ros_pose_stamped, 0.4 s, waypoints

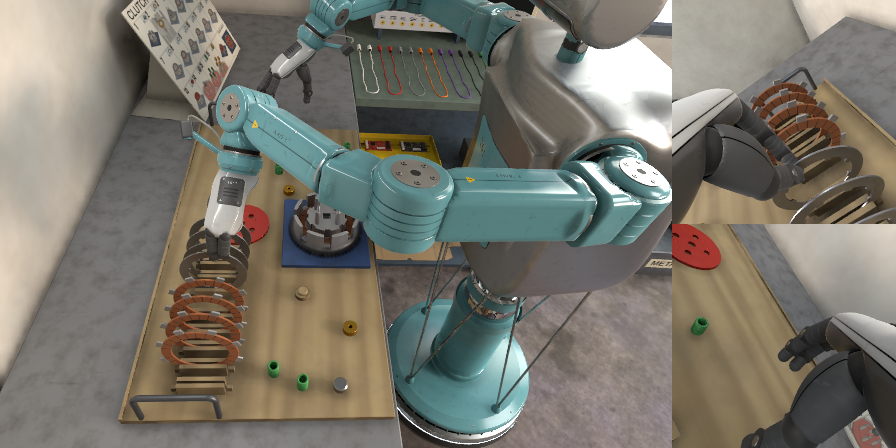R 535 -270 971, 0 0 -100, 91 42 0, 79, tips 15 0 124, 24 94 125, 6 94 125. L 632 196 984, 18 0 -98, 0 -100 0, 0, tips 16 -42 124, 17 -54 125, 6 -44 65. Base. Camera 508 676 1552, -8 -69 -72, -100 4 8
right_pose: {position: {x: 0.5351, y: -0.2704, z: 0.9709}, orientation: {x: 0.537, y: 0.844, z: -0.001, w: 0.000}}
right_gripper: {position: 0.0786}
right_thumb: {thumb_x: 0.0154, thumb_y: 0.0000, thumb_z: 0.1241}
right_index: {index_x: 0.0236, index_y: 0.0936, index_z: 0.1254}
right_middle: {middle_x: 0.0062, middle_y: 0.0936, middle_z: 0.1248}
left_pose: {position: {x: 0.6323, y: 0.1965, z: 0.9842}, orientation: {x: 0.996, y: 0.002, z: 0.091, w: 0.001}}
left_gripper: {position: 0.0000}
left_thumb: {thumb_x: 0.0157, thumb_y: -0.0417, thumb_z: 0.1235}
left_index: {index_x: 0.0170, index_y: -0.0540, index_z: 0.1248}
left_middle: {middle_x: 0.0063, middle_y: -0.0443, middle_z: 0.0652}
base: {forward: 0.0000, left: 0.0000, turn_left: 0.000}

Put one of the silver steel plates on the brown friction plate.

right_pose: {position: {x: 0.5350, y: -0.2705, z: 0.9711}, orientation: {x: 0.537, y: 0.844, z: -0.001, w: 0.000}}
right_gripper: {position: 0.0797}
right_thumb: {thumb_x: 0.0153, thumb_y: 0.0000, thumb_z: 0.1240}
right_index: {index_x: 0.0235, index_y: 0.0939, index_z: 0.1258}
right_middle: {middle_x: 0.0062, middle_y: 0.0939, middle_z: 0.1248}
left_pose: {position: {x: 0.5858, y: 0.1911, z: 1.0954}, orientation: {x: 0.995, y: 0.002, z: 0.085, w: 0.048}}
left_thumb: {thumb_x: 0.0163, thumb_y: -0.0498, thumb_z: 0.1205}
left_index: {index_x: 0.0181, index_y: -0.0460, index_z: 0.1217}
left_middle: {middle_x: 0.0063, middle_y: -0.0443, middle_z: 0.0634}
